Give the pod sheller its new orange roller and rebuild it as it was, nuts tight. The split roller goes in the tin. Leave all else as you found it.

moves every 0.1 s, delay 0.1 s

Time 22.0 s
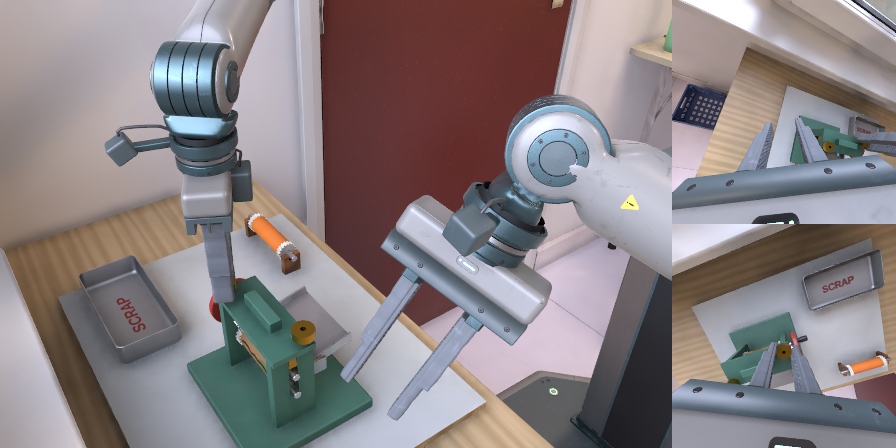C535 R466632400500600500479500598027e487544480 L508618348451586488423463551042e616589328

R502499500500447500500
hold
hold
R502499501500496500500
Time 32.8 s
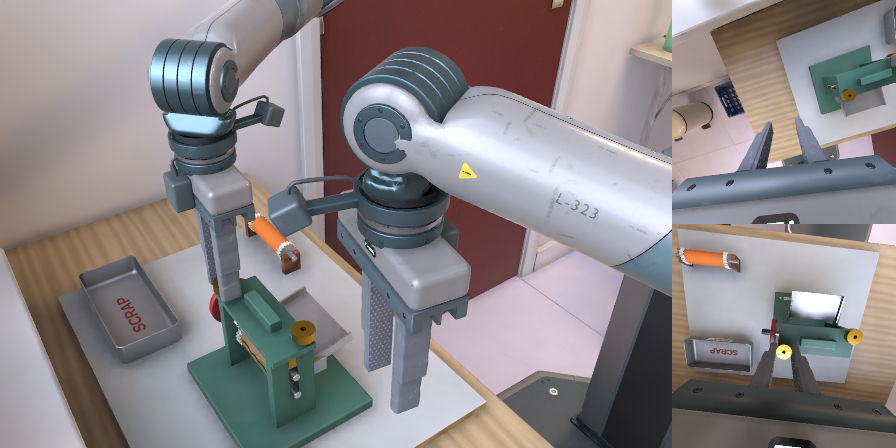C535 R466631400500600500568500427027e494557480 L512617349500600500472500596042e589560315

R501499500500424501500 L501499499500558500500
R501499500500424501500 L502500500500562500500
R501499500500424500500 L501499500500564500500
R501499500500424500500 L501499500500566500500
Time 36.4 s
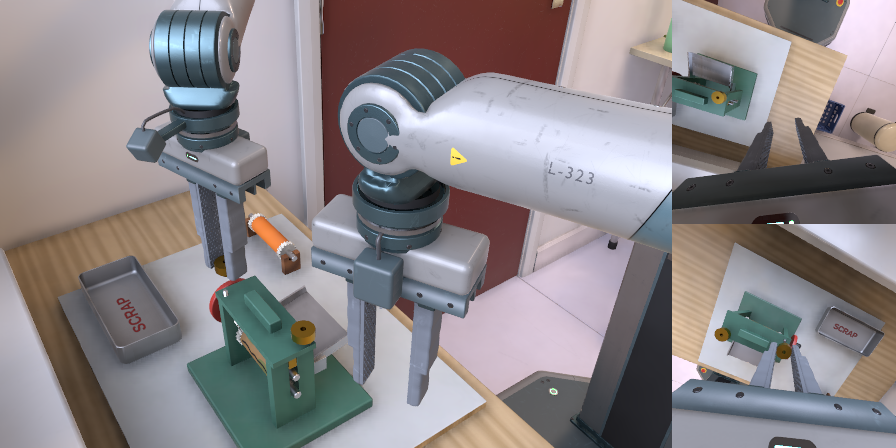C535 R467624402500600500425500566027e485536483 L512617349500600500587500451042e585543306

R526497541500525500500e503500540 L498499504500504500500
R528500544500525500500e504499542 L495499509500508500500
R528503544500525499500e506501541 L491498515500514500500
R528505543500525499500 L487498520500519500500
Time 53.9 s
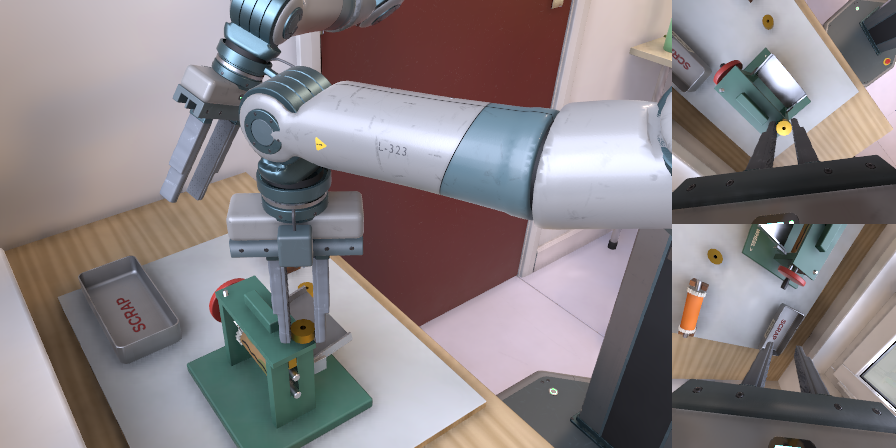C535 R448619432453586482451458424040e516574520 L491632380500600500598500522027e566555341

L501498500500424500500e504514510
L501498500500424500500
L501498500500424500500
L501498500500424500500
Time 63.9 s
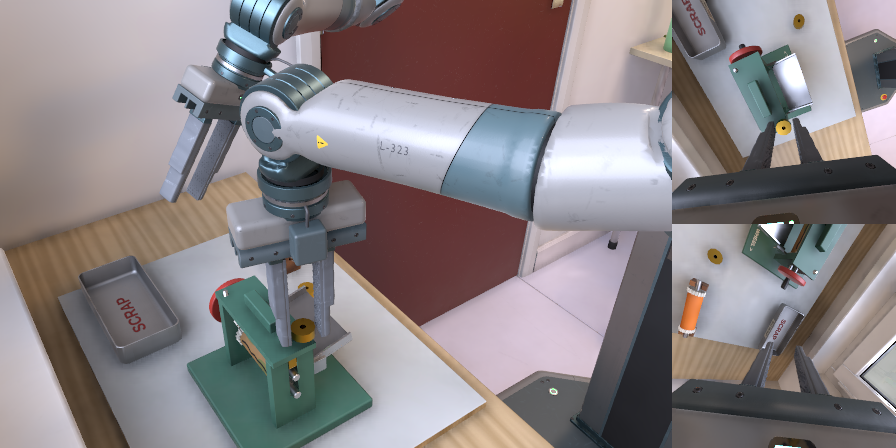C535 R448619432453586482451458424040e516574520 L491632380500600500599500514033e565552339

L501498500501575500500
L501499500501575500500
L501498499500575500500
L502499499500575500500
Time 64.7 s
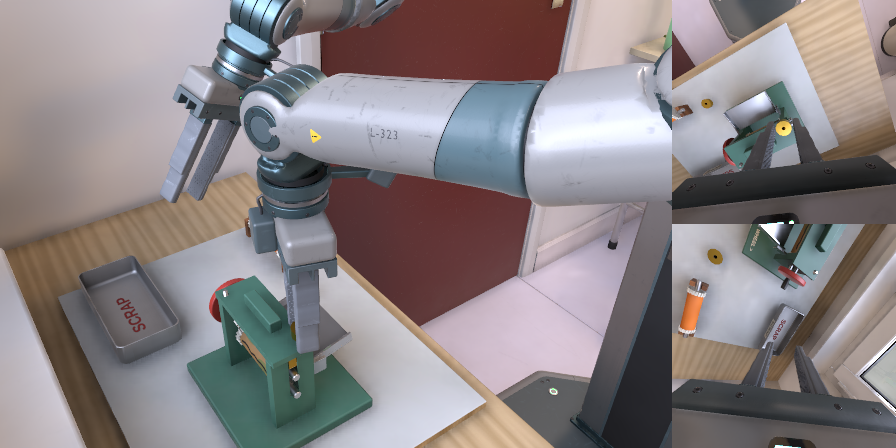C535 R448619432453586482451458424040e516574520 L491631380500600500517500401033e562545337

L501499500500493500500
L502499500500461500500
L502499500500439500500
L502499500500429500500e503510504
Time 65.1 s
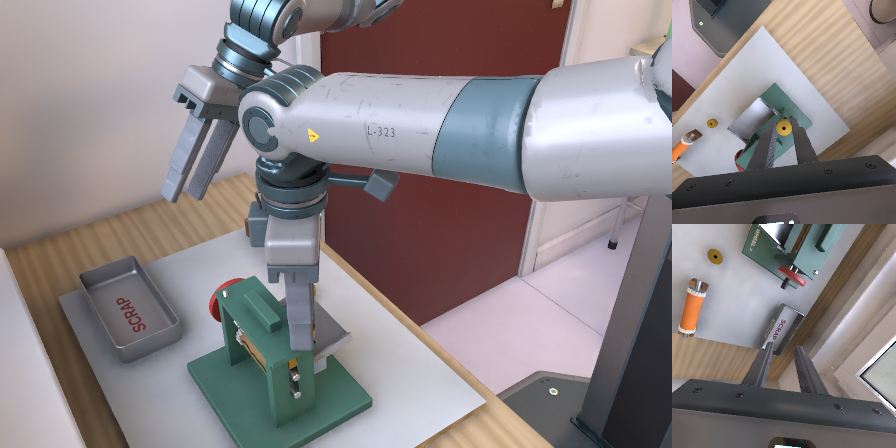C535 R448619432453586482451458424040e516574520 L491632380501600500506500400027e562545337

L502499500500425500500
L502498500499424500500
L502498500499424500500
L501498500500424500500
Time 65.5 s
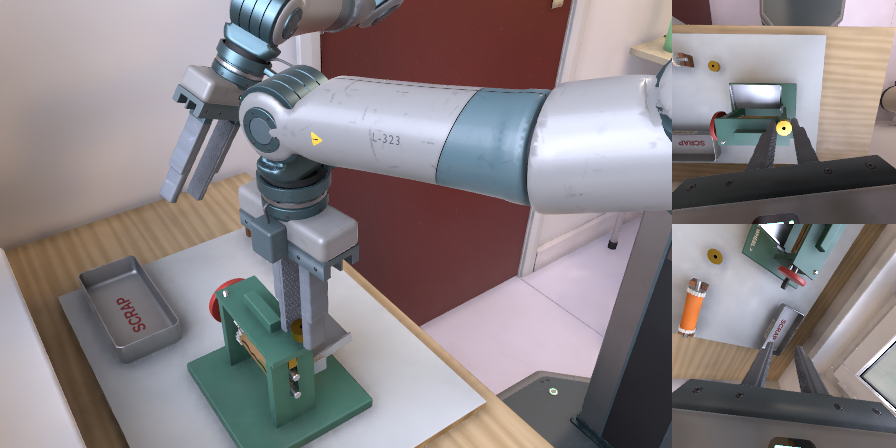C535 R448619432453586482451458424040e516574520 L491631380500600500575500434027e563548337

L501498500500424500500
L501499500500424500500
L501498500500424500500e503513510
L501498500500424500500
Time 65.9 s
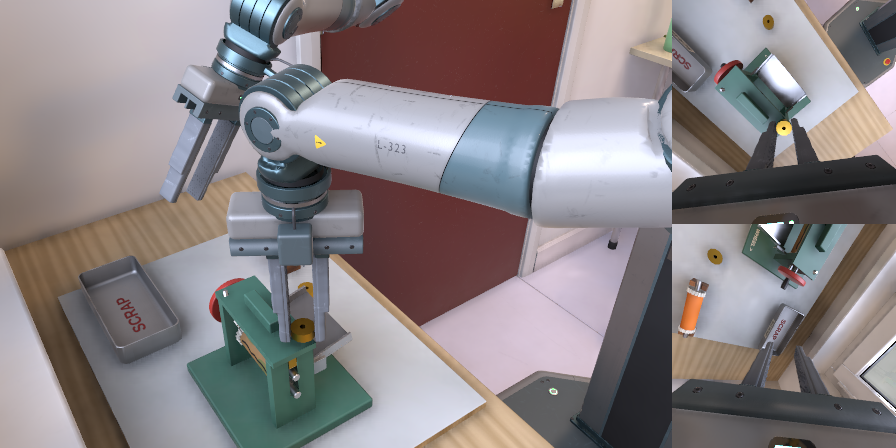C535 R448618432453586482451458424040e516574520 L491631380500600500599500512027e565553339

L501498500500424500500
L501498500500424500500
L501498500500424500500
L501498500500424500500e504514513
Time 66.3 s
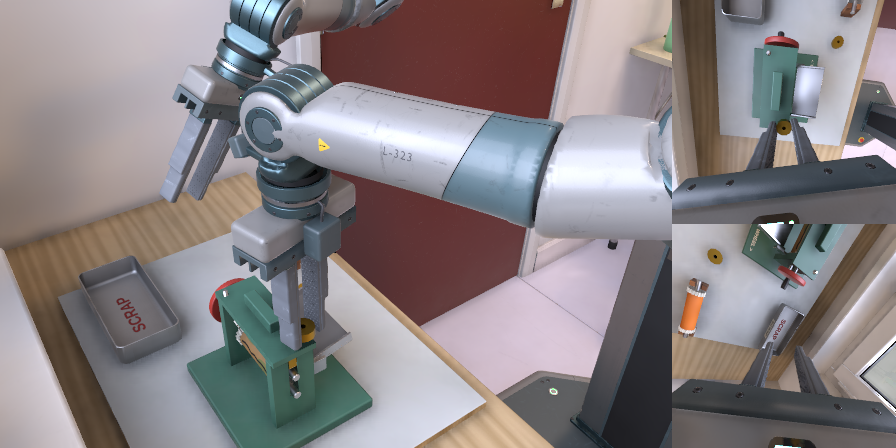C535 R448619432453586482451458424040e516574520 L491631380500600500549500587027e568559343

L501498500500424500500
L501498500500424500500
L501498500500424500500
L501498500500424500500
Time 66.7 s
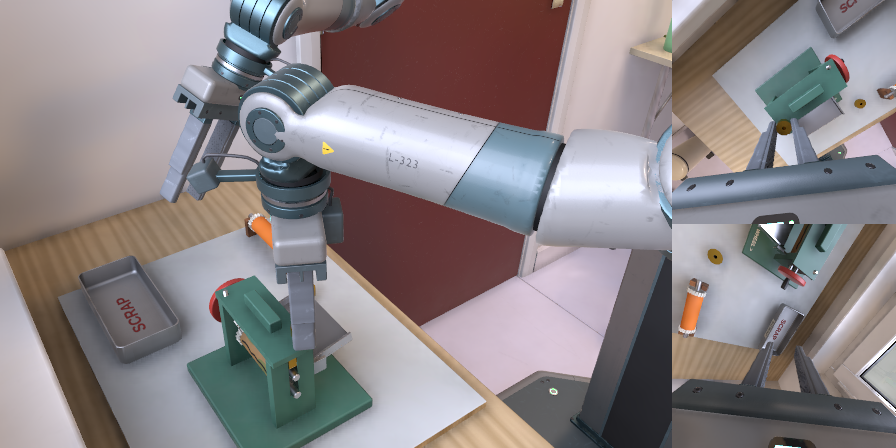C535 R448619432453586482451458424040e516574520 L491631380501600500479500598027e569563346

L501498500500424500500e504514518
L501498500500424501500
L501498500500424501500
L501499500500424500500
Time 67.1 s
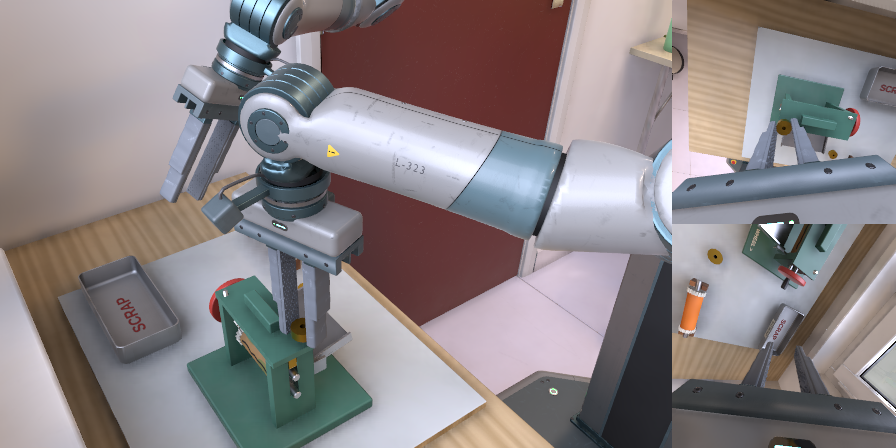C535 R448619432453586482451458424040e516574520 L491631380500600500413500550027e571569351

L501499500499424500500e503512524
L502499499499427500500
L502498500499442500500
L502496499500460500500
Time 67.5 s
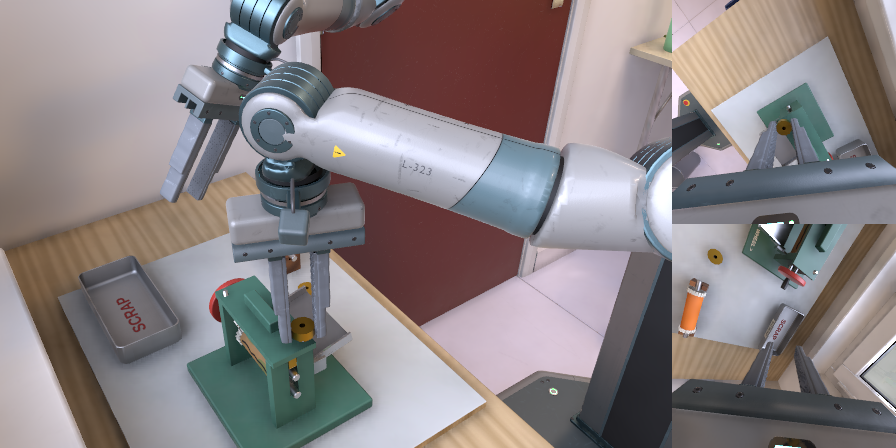C535 R448619432453586482451458424040e516575520 L491631380500600500405500470027e573573359

L502495500500478500500
L502494499
hold
L501496500
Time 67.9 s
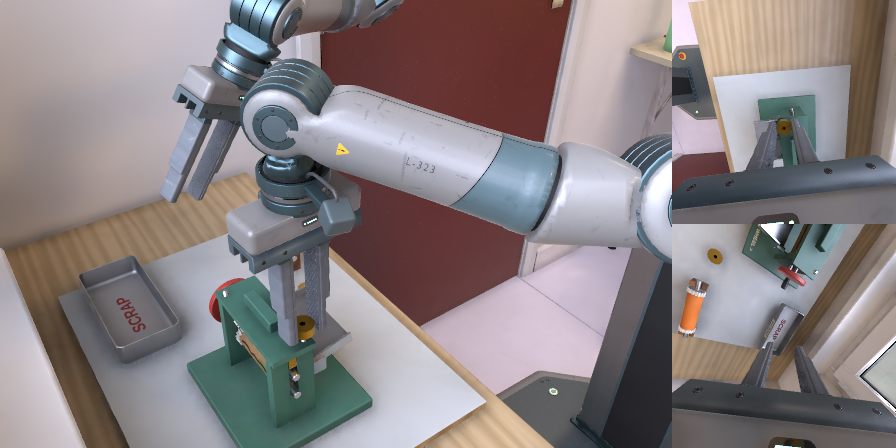C535 R448619432453586482451458424040e516575520 L491630380500600500421501439027e573575362

hold
hold
hold
L502491500500504500500
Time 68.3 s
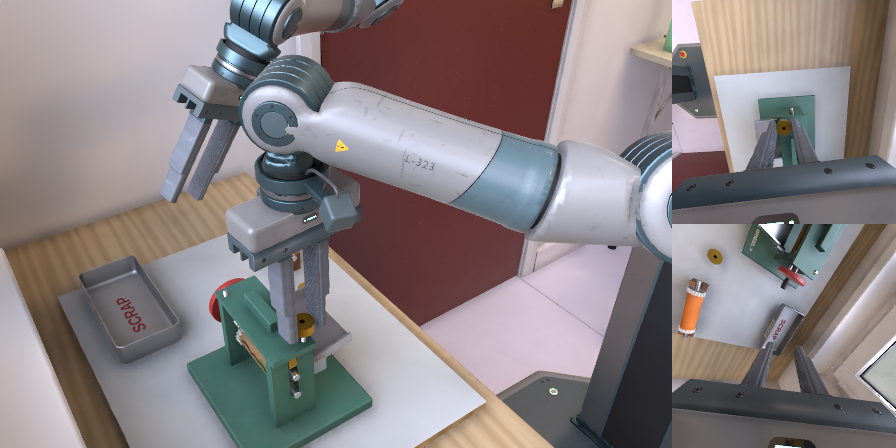C535 R448619432453586482451458424040e516575520 L491630380501600500422501438027e573575362

L503483500500509500500
L508476500500515501500
L516476500500520500500
L527482501500523500500
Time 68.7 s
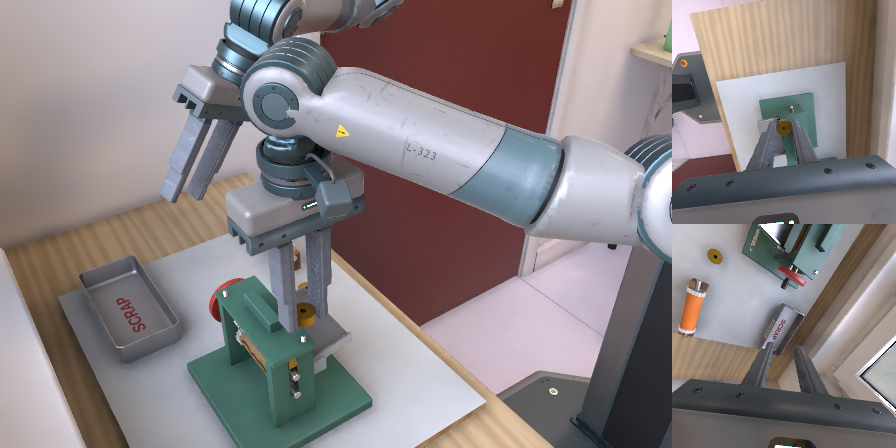C535 R448619432453586482451458424040e516575520 L492624380500600500414500449027e573575360

L537490503500525499500e518510478
L544496503500525500500e523510468
L547500504500525500500e523505459
L547504504501525499500e522499454
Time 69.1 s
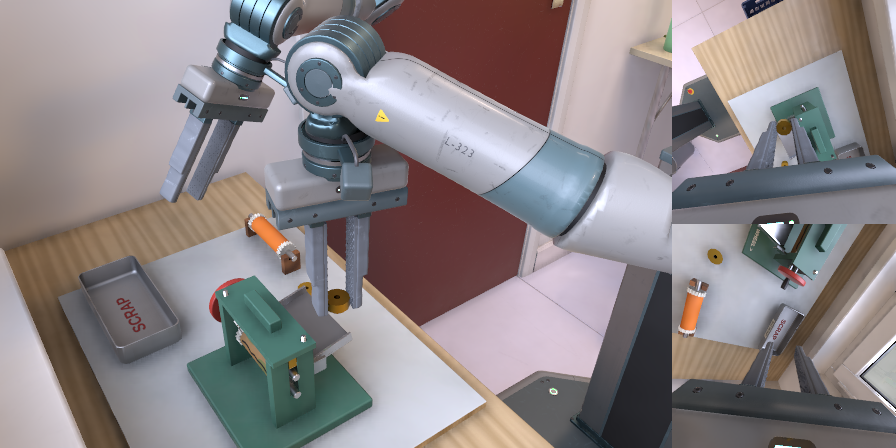C535 R448618432453586482451457424040e516574520 L502621381499600499404499471027e578577354

R502499498500501500500 L546508504501525499500e519493453
R506499493498501497500 L542512503501525498500e516490456
R511499486497502493500 L538515503501525499500e514489461
R518498476495503487500 L532520502501525499500e513493471
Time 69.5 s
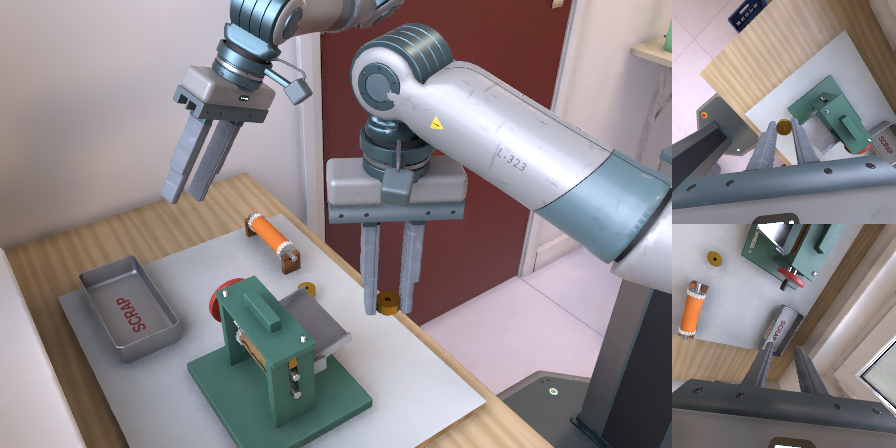C535 R450619430455587481449458425040e516575518 L517625382499600500400499502027e587576336

R523498468493504483500 L527525502501525499500
R527498462492504480500 L521530501500525499500
R529498460492504479500e492505463 L516534501500525500500
R531497459492504478500e492505462 L511538501500525500500
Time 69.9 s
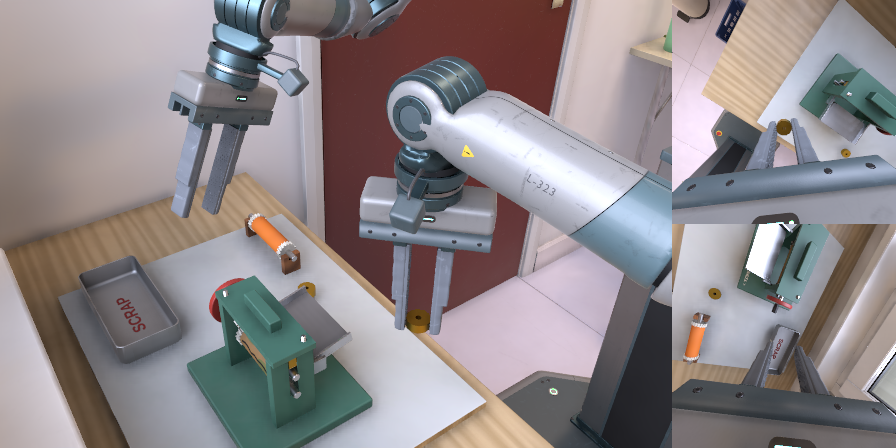C535 R456619421470592476440462430040e514576511 L524632383500600500403500526027e590576332

R530496459493505477500e493504461 L507541500500525500500
R531496459493505477500 L504544500500526500500
R531496458493505477500 L502545500500525501500
R531498459494505477500 L502546500501525501500e505509508
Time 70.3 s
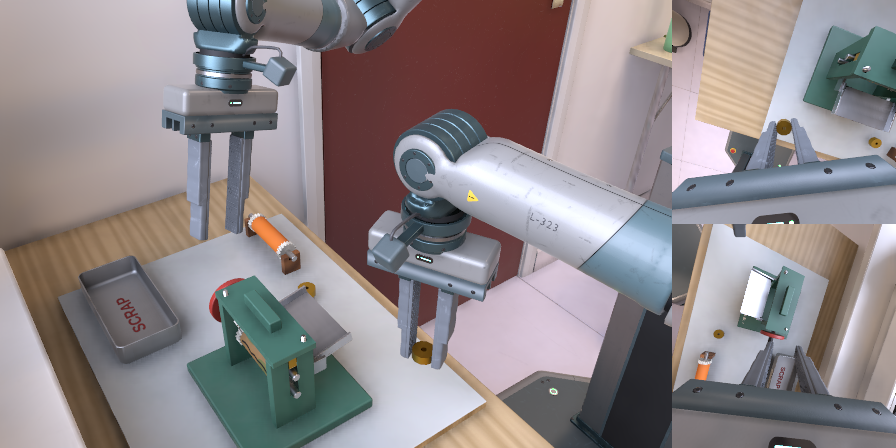C535 R466618406495595469426475437040e512579497 L525648383500600500416501554027e593578331

R530500461494505477500 L502545500501524501500e504509509
R528505464495505478500 L502540500500518500500
R526510468495504479500 L501532499500511501500
R520512475496503482500 L501523500
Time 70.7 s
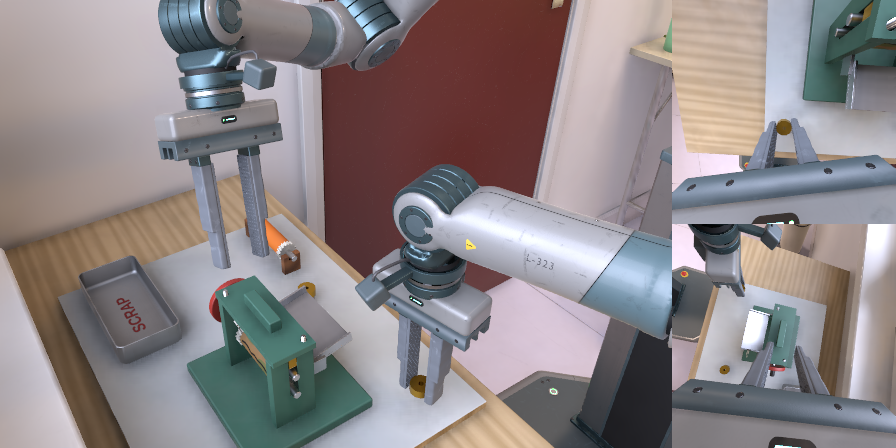C535 R474619396514592464419489442040e513580488 L525660383500600500429500570027e594580333

R516511482497503486500 L501517500
R510507490 L501509500500501500500
R506503495499501496500
hold
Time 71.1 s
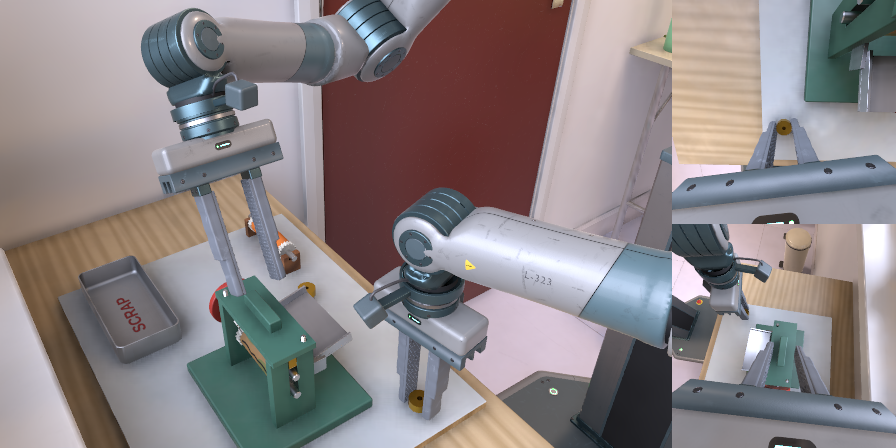C535 R478622390526588460417499444040e514581481 L526666383500600500431500573027e595582335

L501499500
hold
hold
R501506501500500500494 L501499500500500501513
R500513501
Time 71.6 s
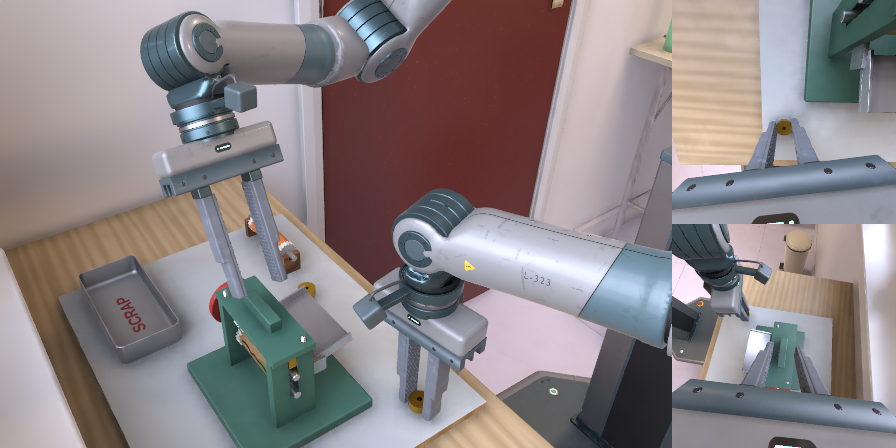C535 R478623390527588460417500444037e514582480 L526666383500600500431500573027e594582335

R500519501
R500520501 L501498500500500500500
R501518501501500501500 L501491500
R501515501 L501480499
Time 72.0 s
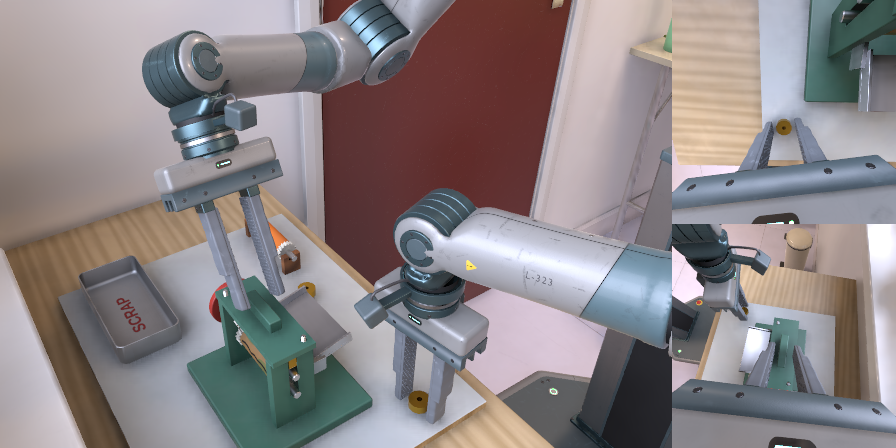C535 R478629390527588460417500444034e516583480 L526665383500600500431500573040e595582335

L500466497500502501500
R501504500500500500466 L498456493499504502500e495484481
L495454487498510505500e496480475
L491457481497515508500e498478471
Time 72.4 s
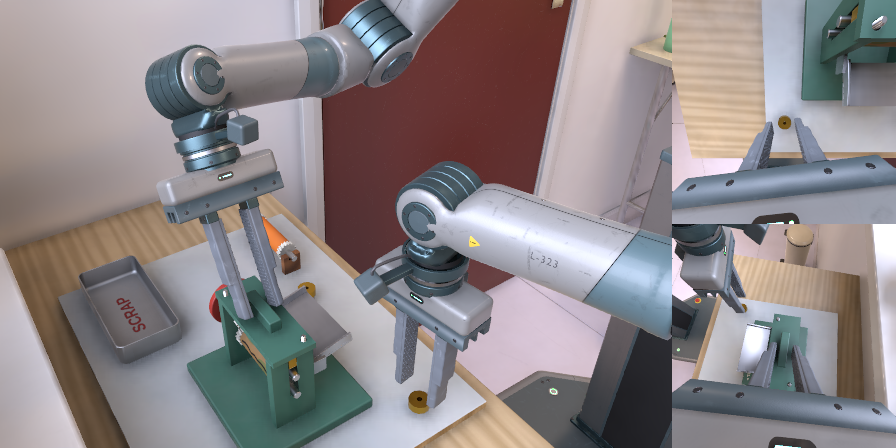C535 R478632390527588460417500444015e516583480 L524653381497600499434499575040e594578330

L489464475496519510500e502478469
R501498500 L487468472495520511500
R501492500 L487471471494521511500
R501485500 L486471472494521511500
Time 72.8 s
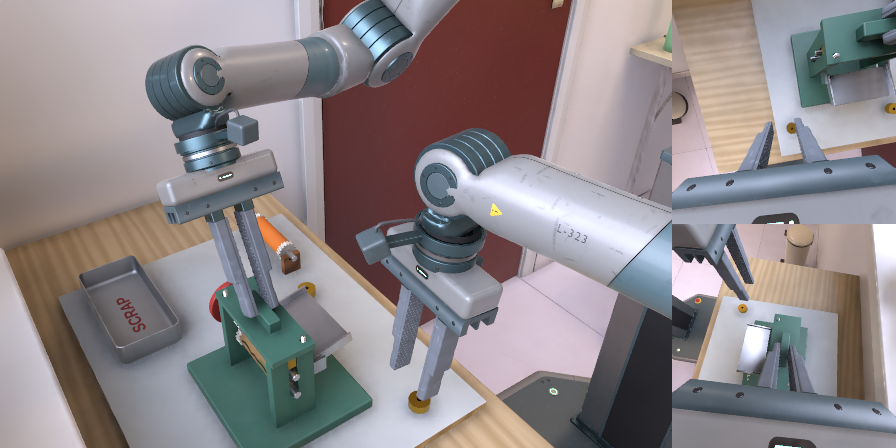C535 R478632390527588461417500444015e516583480 L520643373485599496452496588040e595571320

R501476500 L486471472493521511500
R501472500 L487471472493520511500
R501472500 L487471472492520511500
R501476500 L487472472491520511500
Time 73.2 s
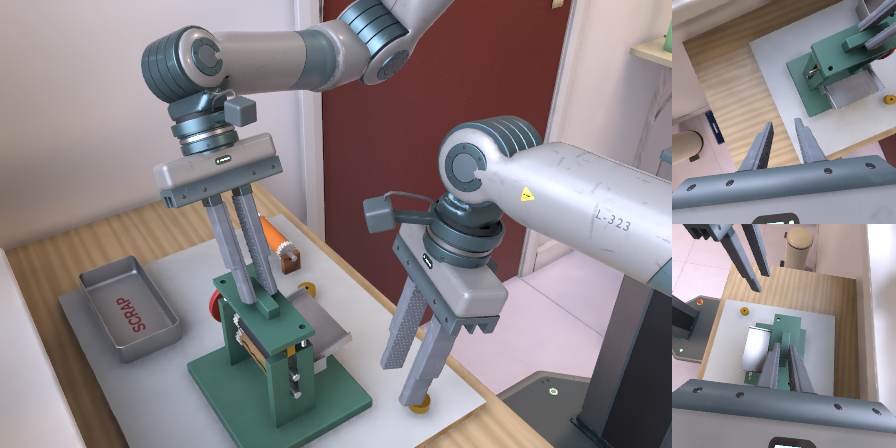C535 R478625390527588461417500444015e515582480 L516635365474596494471498596040e597566313

R501483500 L487471472490520510500
L486471472489520510500e507474476
L487471473489519510500e507474477
L488473474489518509500
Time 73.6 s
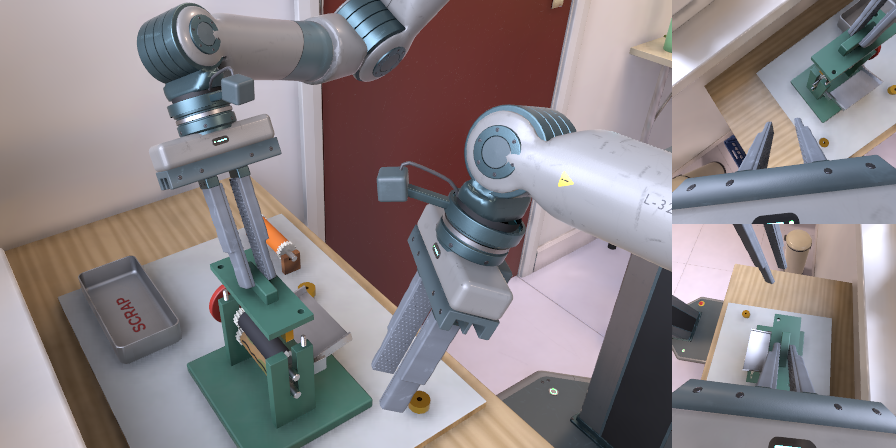C535 R478621390527588461417500444015e514581480 L512626356461592491493507599040e599559305

L490477479491515508500
L492482483492511506500
L496488490495507504500
L498493495
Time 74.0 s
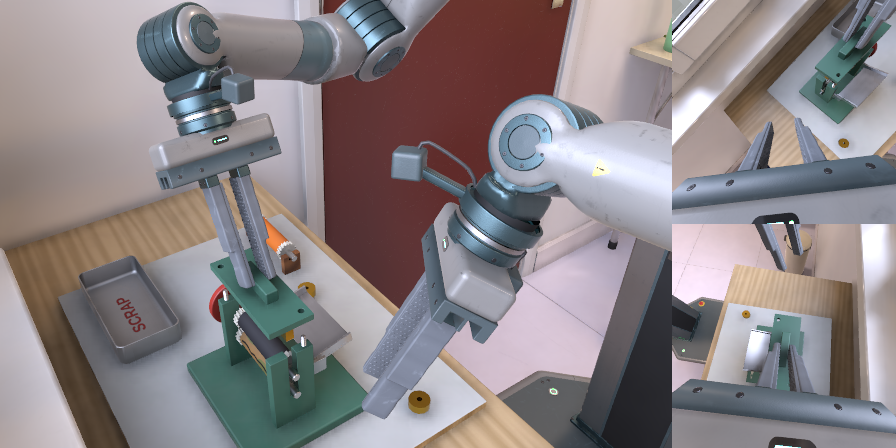C535 R478621390527588460417500444015e514581480 L508619349452587489508517598040e602552299

hold
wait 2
R500493504
R498488509
R493488521
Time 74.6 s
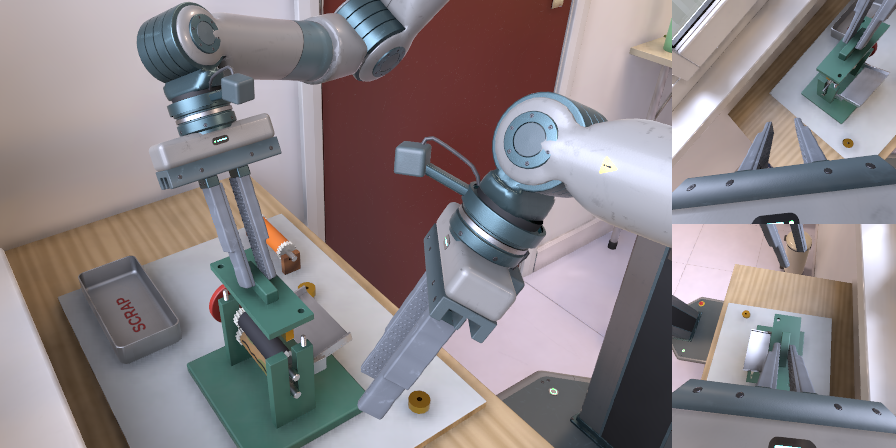C535 R478620390527588461417500444015e513581481 L508618348451586488509518598040e603551298

R488491533
R481496548
R477497558 L500499502
R474498564 L496500508500504499500
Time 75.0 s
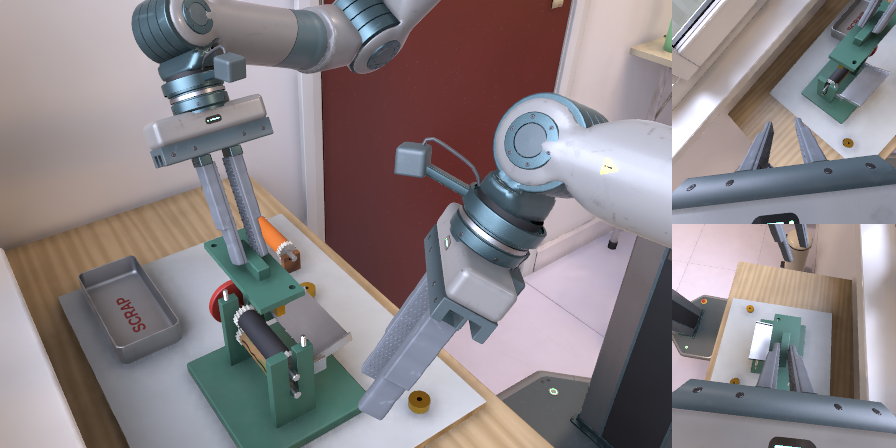C535 R475618399527588460417500444015e512580486 L508618348451586489509518598040e603551298

R474498566 L490501515501508497500
R474500565 L482502526502513496500
R475503561 L476502535503517494500
R479512551 L471503541503520494500
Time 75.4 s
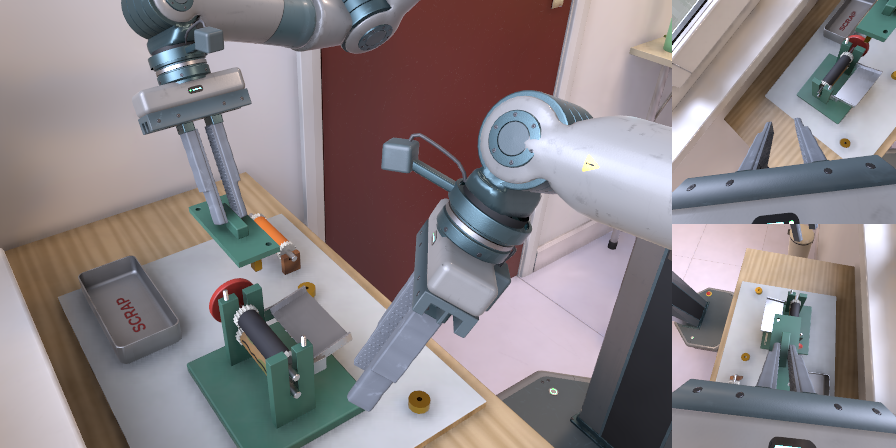C535 R466618419527588460417500444015e511577500 L505619352452588492516517597040e599550300

R485524539 L469502544504522494500e460488522
R491537525501499501500 L469503545504523495500e461488524
R496547513 L469502545505524497500e462489526
R500553505 L469502545505524498500
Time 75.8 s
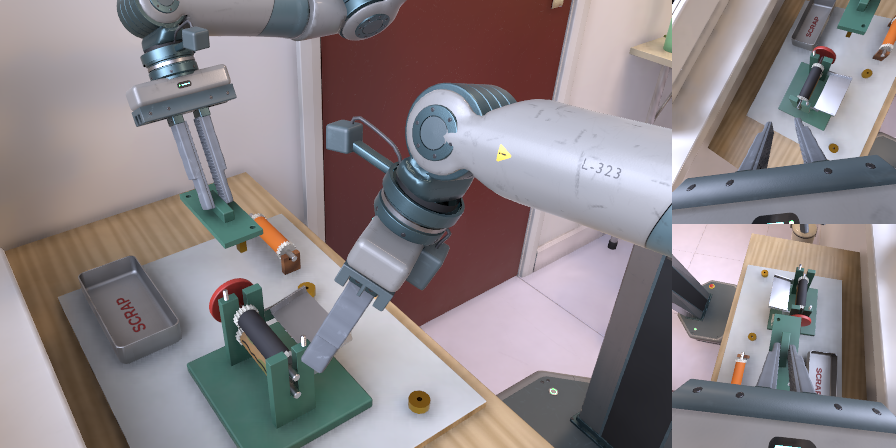C535 R460624433527588460417500444015e512576508 L495620365459591506539512591040e587547307

R501556502 L469502544506523498500
R501555500 L469503544506523499500
R501553500 L471506543507523500500
R502545500 L475512539507523501500
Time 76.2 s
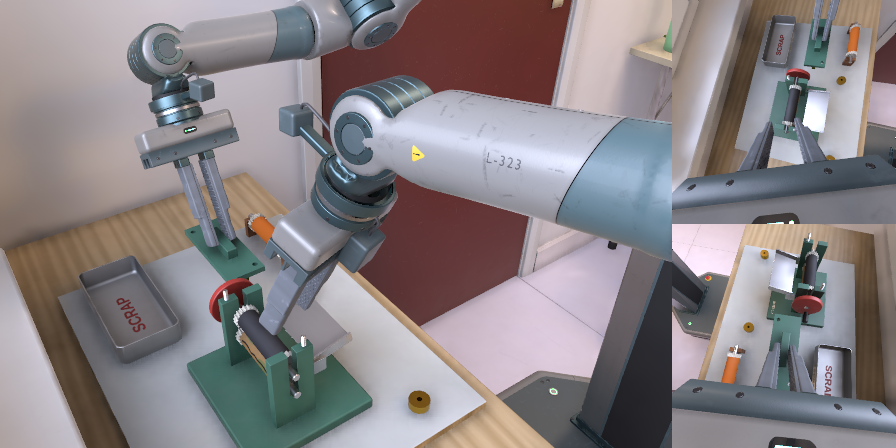C535 R459642434527588461418500443015e515579505 L485622380465591521562505578040e576545316

R502535500 L480519533507522502500
R502524500 L487521524506518502500
R502516500 L493520516504513502500
L497513509502508502500
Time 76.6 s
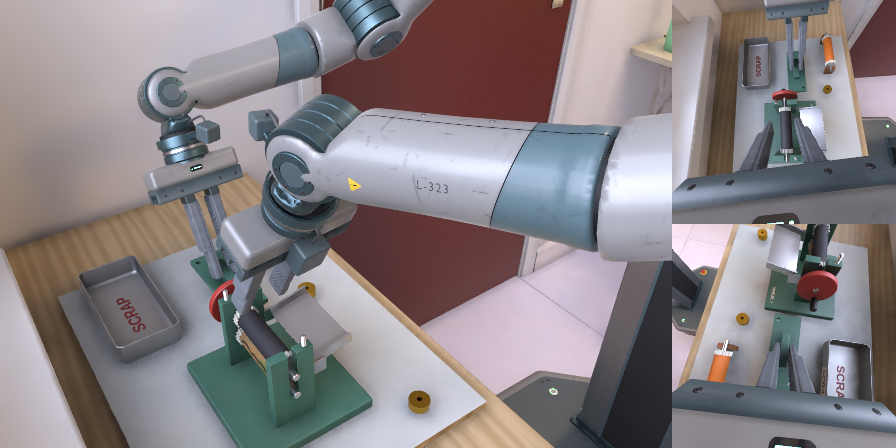C535 R459656435527588461418500443015e516581500 L477628392472589537580500560040e569550329

hold
L501502501
hold
hold
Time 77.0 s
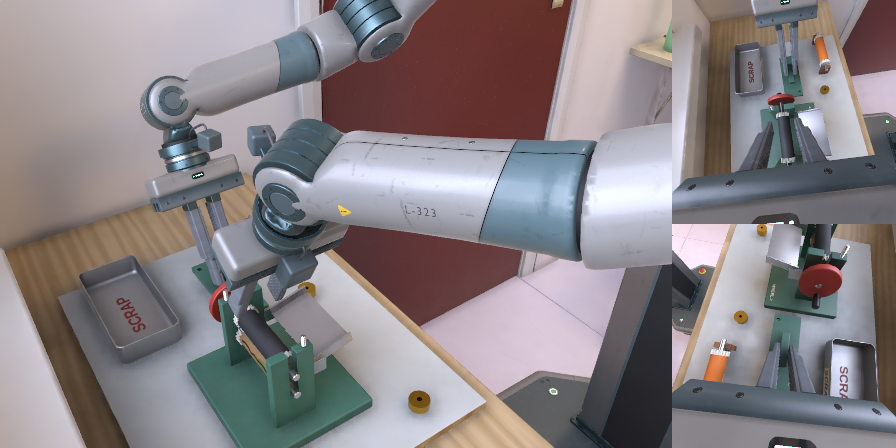C535 R459658435527588461417500443015e516581500 L476631393473588540583500556040e569551330

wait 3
L502498499
hold
hold
R501498500500500500500
hold
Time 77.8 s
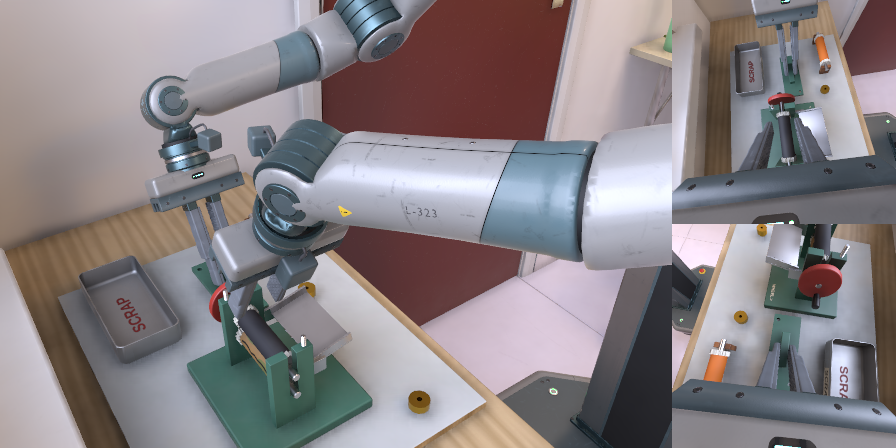C535 R459658435527588461418500443015e516581500 L476631393473588539583500556040e569551330

hold
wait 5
R502498500500500500525 L502505500
L502513499
L503523499
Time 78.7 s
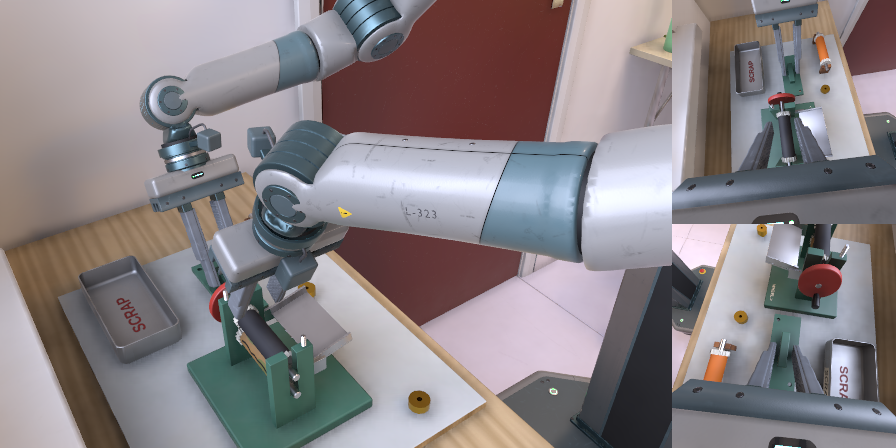C535 R459657435527588461418500443041e516581500 L476631393473588539583500556040e569551330

R501498500 L502529499501500500500
R501491500 L502530499
R501482499501500501500 L502526499
R501467499 L502520500
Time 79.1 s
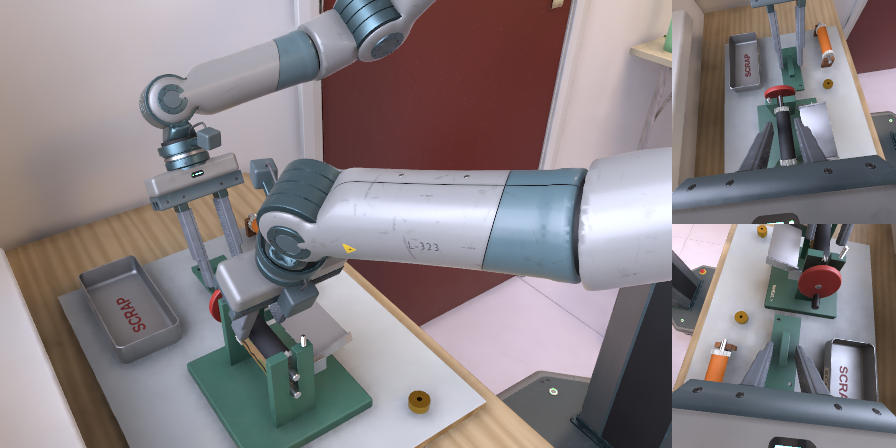C535 R459656435527588461418500443040e516581500 L476640393473588540583500556040e570556334

R500454497503500502500 L502514500
R497444494507500505500 L502508500
R494440491512501508500 L502504500500500500460
R492441488515501510500
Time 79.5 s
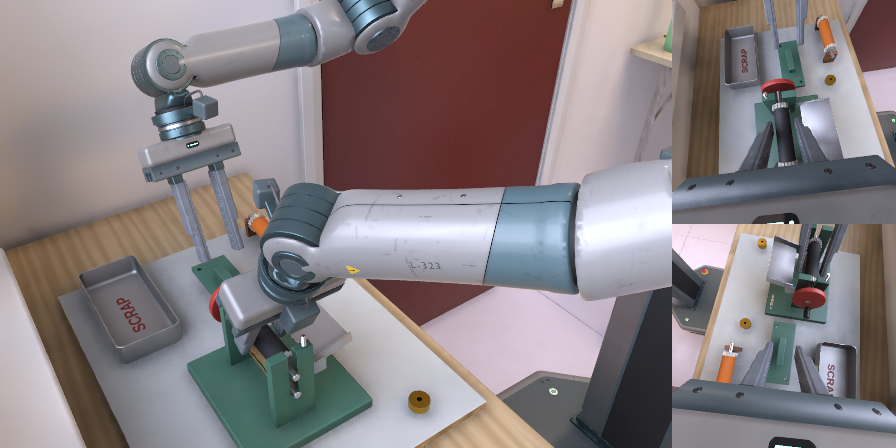C535 R458640433522592467417500444040e514579504 L476645393473588540583500556027e570559337

R492446487515501511500
R493457490513500509500
R495468493510500507500 L502498500
R497480496 L502493500
